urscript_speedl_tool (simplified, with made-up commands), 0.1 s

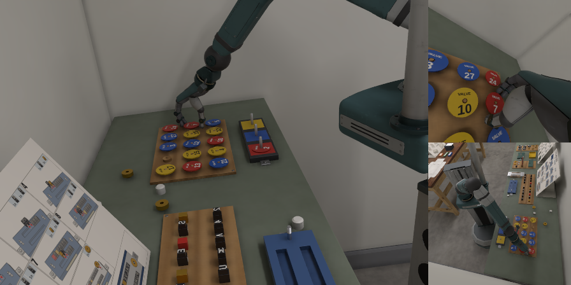R -127 483 1190, 0 100 0, -86 0 51, 55, tips 15 12 124, 21 82 126, 4 82 125. Base. Camera 508, -5 42 90, 99 11 0

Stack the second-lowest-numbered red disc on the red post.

speedl(in_tool([0.000, 0.001, 0.006, 0.00, 0.00, 0.00]), a=5)
rq_move(114)
set_thumb([0.000, 0.029, 0.000])
set_index([0.001, -0.019, 0.000])
set_middle([-0.001, -0.018, -0.001])
set_base([0.000, 0.000, 0.00])
